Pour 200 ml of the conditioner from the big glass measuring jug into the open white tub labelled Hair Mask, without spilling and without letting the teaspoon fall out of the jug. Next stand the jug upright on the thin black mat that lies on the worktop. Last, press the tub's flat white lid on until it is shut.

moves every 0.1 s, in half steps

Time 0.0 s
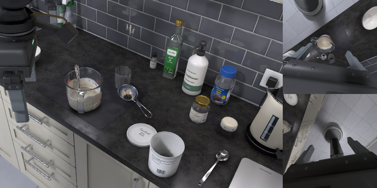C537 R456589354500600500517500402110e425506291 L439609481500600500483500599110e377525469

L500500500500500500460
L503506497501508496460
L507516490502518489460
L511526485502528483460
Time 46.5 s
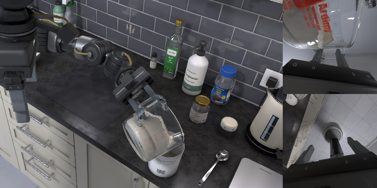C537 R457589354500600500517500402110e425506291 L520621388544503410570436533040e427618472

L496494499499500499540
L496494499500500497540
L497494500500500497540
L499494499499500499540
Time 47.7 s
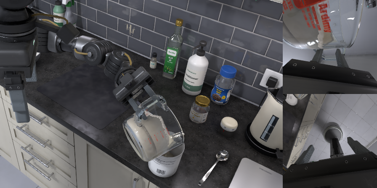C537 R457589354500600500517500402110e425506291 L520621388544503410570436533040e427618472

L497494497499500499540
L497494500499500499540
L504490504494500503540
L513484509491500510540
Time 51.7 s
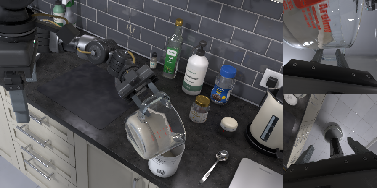C537 R457589354500600500517500402110e425506291 L522619389544501410574442535040e428618471

L497494500499500499540
L499494499499500499540
L497494497499500499540
L497494497499500499540
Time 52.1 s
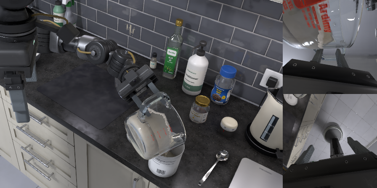C537 R457589354500600500517500402110e425506291 L522619389544501410573442536040e428618471

L496494499499500499540
L497494500499500499540
L497496500500500500540
L499496499500500500540
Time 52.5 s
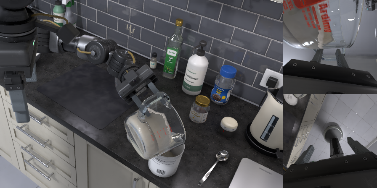C537 R456589354500600500517500402110e425506291 L522619389544502410574442535040e428618471

L497494497499500499540
L499492499499500499540
L501492501497500500540
L502492504497500503540
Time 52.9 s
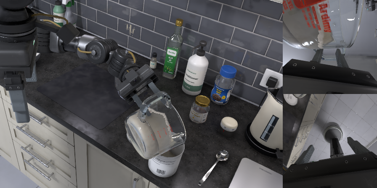C537 R456589354500600500517500402110e425506291 L523619390544501410574443536040e428618471

L499494501497500503540
L499494501499500499540
L499494499499500499540
L499494499499500499540
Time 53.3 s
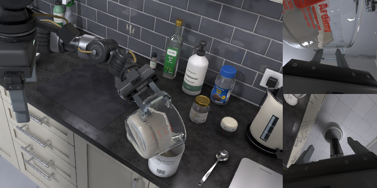C537 R456589354500600500517500402110e425506291 L523619390544501410575444536040e428618471

L497494497499500499540
L497496497499500499540
L497494497499500499540
L497494500499500499540
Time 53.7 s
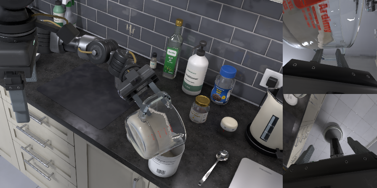C537 R457589354500600500517500402110e425506291 L523619390544501410575444536040e428618471

L497494500499500499540
L497494500500500500540
L499494499500500500540
L499494499499500499540
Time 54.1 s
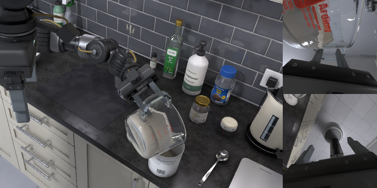C537 R456589354500600500517500402110e425506291 L523619390544502410575444536040e428618471

L497496497499500499540
L497494497499500499540
L497494500499500499540
L497494500499500499540
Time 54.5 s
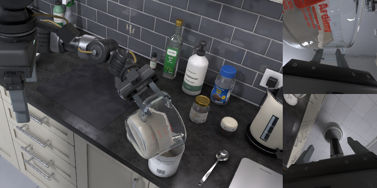C537 R457589354500600500517500402110e425506291 L523619390544501410575444536040e428618471

L497494500499500499540
L497494497499500499540
L497494497499500499540
L497494497500500500540
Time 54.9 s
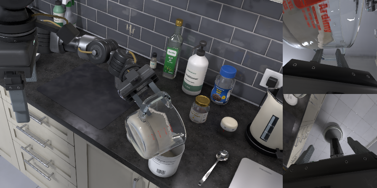C537 R457589354500600500517500402110e425506291 L523619390544501410575444536040e428618471

L499494499500500500540
L497494500499500499540
L497496500499500499540
L497494500499500499540
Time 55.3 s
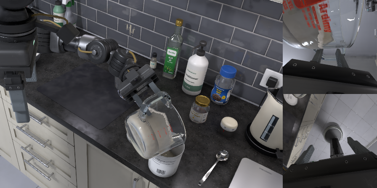C537 R457589354500600500517500402110e425506291 L523619390544501410575444536040e428618471

L499494499499500499540
L497494497499500499540
L497494497499500499540
L496494499499500499540
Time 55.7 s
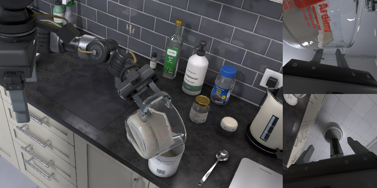C537 R457589354500600500517500402110e425506291 L523619390544501410575444536040e428618471

L497494500499500499540
L499494499500500500540
L499494499500500500540
L497494497499500499540
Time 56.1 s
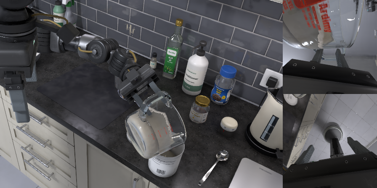C537 R457589354500600500517500402110e425506291 L523619390544502410575444536040e428618471

L496496499499500499540
L497494500499500499540
L497494500499500499540
L499494499499500499540
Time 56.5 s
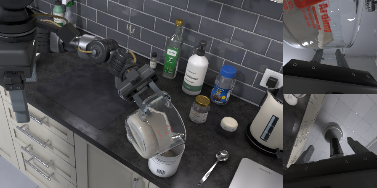C537 R456589354500600500517500402110e425506291 L523619390544501410575444536040e428618471

L497494497499500499540
L497494497499500499540
L497494497499500499540
L499494499500500500540
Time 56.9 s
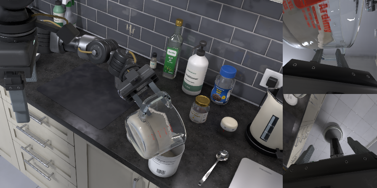C537 R457589354500600500517500402110e425506291 L523619390544501410575444536040e428618471

L497494500500500500540
L497494500499500499540
L497496500499500499540
L499494499499500499540
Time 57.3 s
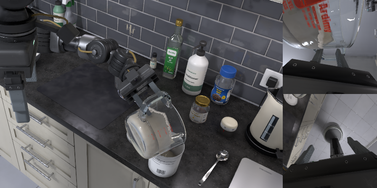C537 R456589354500600500517500402110e425506291 L523619390544501410575444536040e428618471

L497494497499500499540
L497494497499500499540
L497494497499500499540
L497494500499500499540
